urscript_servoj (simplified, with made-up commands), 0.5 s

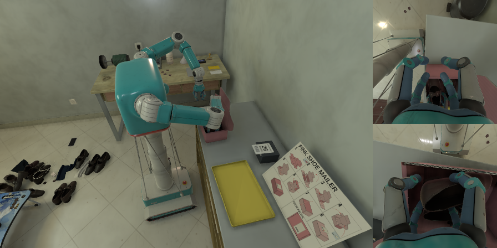R joints 69 21 -84 77 80 -84 23, 409 -79 905, -17 -14 -98, 66 72 -21, 74, tips 0 -43 123, 45 0 123, 0 45 123, -41 0 123. L joints 94 50 -110 110 90 -55 -61, 409 189 992, 1 0 -100, 73 68 0, 37, tips 0 25 123, 25 0 123, 0 -25 123, -25 0 123. Torso joints 582. Base. Camera 53 -998 1842, 14 73 -67, 97 -25 -6
right: servoj([1.1999, 0.3608, -1.4585, 1.3493, 1.3971, -1.4692, 0.4059])
right: rq_move(106)
right: set_thumb([0.000, -0.043, 0.123])
right: set_index([0.045, 0.000, 0.123])
right: set_middle([0.000, 0.045, 0.123])
right: set_ring([-0.041, 0.000, 0.123])
left: servoj([1.6329, 0.8669, -1.9168, 1.9191, 1.5785, -0.9612, -1.0668])
left: rq_move(181)
left: set_thumb([0.000, 0.025, 0.123])
left: set_index([0.025, 0.000, 0.123])
left: set_middle([0.000, -0.025, 0.123])
left: set_ring([-0.025, 0.000, 0.123])
set_torso([0.582])
set_base([0.000, 0.000, 0.0000])

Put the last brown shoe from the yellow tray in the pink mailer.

right: servoj([1.2435, 0.3990, -1.4173, 1.4189, 1.4357, -1.5283, 0.4351])
right: set_thumb([0.000, -0.044, 0.123])
right: set_index([0.042, 0.000, 0.123])
right: set_middle([0.000, 0.043, 0.123])
right: set_ring([-0.043, 0.000, 0.123])
left: set_thumb([0.000, 0.026, 0.123])
left: set_index([0.025, 0.000, 0.124])
left: set_ring([-0.026, 0.000, 0.123])
set_base([0.000, 0.000, -0.0002])
